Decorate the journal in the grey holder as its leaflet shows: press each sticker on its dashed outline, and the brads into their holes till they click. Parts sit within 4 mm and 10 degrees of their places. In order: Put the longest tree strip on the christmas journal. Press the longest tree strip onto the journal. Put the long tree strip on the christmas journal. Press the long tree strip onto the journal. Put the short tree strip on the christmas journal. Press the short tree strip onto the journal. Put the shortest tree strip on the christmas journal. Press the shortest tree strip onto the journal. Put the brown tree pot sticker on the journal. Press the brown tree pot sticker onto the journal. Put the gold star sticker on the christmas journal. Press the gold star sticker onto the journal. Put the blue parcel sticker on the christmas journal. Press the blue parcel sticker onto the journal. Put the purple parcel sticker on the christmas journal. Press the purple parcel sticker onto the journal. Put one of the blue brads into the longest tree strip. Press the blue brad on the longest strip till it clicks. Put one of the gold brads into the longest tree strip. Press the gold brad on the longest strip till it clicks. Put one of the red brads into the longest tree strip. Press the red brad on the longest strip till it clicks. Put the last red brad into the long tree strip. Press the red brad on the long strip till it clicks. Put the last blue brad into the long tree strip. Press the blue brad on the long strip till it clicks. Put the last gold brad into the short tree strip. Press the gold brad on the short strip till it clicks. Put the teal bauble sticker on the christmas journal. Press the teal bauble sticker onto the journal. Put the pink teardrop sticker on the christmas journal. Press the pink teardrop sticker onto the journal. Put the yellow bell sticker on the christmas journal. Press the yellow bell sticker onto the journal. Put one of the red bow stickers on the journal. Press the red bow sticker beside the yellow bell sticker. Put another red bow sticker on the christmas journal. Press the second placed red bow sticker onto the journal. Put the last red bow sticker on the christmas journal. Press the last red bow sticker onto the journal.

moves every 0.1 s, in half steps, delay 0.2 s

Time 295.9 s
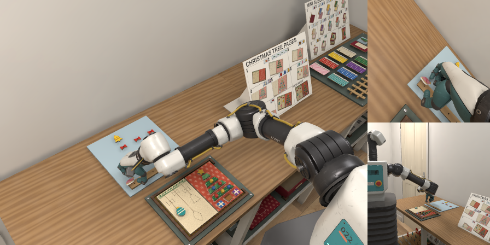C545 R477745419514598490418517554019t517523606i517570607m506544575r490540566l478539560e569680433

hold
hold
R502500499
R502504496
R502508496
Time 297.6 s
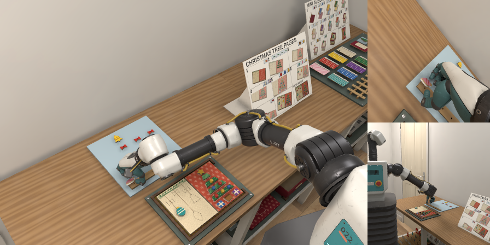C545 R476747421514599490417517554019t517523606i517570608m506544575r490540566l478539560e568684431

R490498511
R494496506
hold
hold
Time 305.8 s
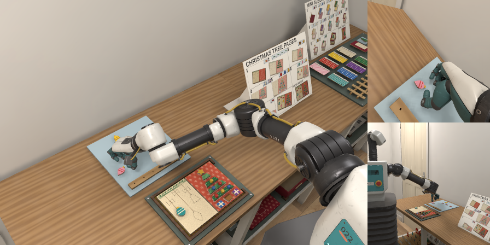C545 R466742434500600500412500548019t517523607i517571608m506544574r490541566l478540559e567677435

R492458495
R483448492500498500500
R467458485500494500500
R453478477500492500500
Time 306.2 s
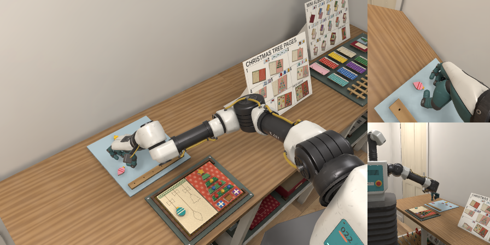C545 R465737434500600500412500547019t517523607i517571608m506544574r490541566l478540559e565670437

R446492470500492500500
R437494459500490500500
R426496445500486500500
R423496425501482502500
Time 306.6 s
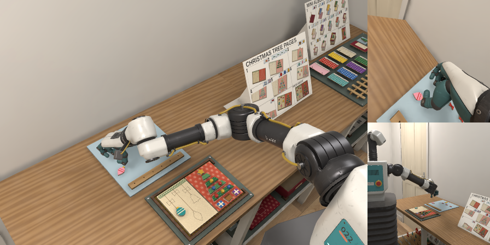C545 R455733430500600500410500543019t517523607i517571608m506544574r490541566l478540559e557685426

R430496409501482502500
R446496402503482501500
R460496393501482502500
R476496400501484502500
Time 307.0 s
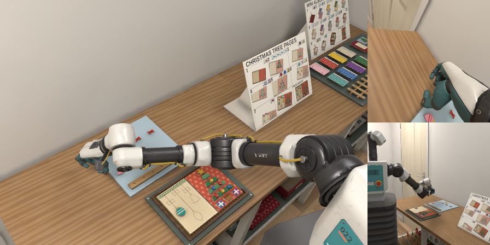C545 R442733417500600499406500533019t517523607i517571608m506544574r490541566l478540559e546694409

R488496413500488500500
R497496434500492500500
R502496454500494500500
R503496475
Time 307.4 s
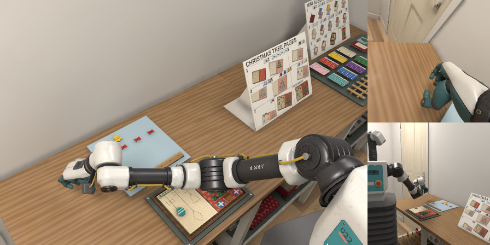C545 R436733396500600500402500522019t517523607i517571608m506544574r490541566l478540559e539699391

R503496489
hold
hold
hold
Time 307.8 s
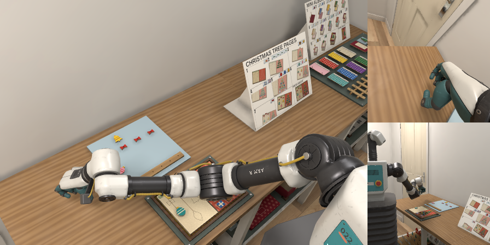C545 R436733391500600500402500520019t517523607i517571608m506544574r490541566l478540559e539700389

hold
hold
hold
R504496500
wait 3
R502496499 B498499495
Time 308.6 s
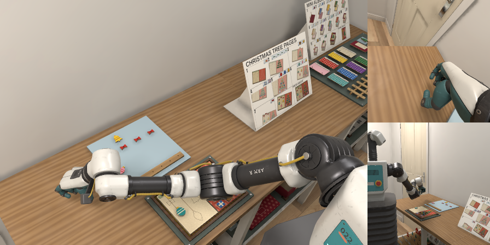C545 R436733391500600500402500520019t517523607i517571608m506544574r490541566l478540559e539700389

B491496481
B482492463
B476490450
B473489446
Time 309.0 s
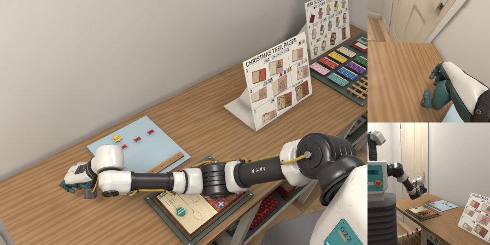C545 R442734403501600501403501526019t517523607i517571608m506544574r490541566l478540559e546700396

B476490451
B483493464
B492497483
hold
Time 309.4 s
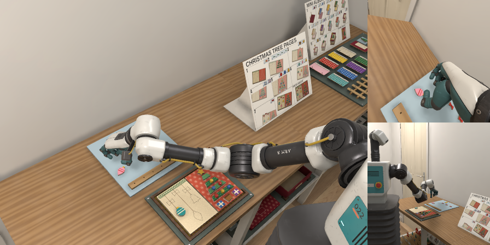C545 R466733434500600500408500539019t517523607i517571608m506544574r490541566l478540559e565700411

hold
R499498501
hold
hold
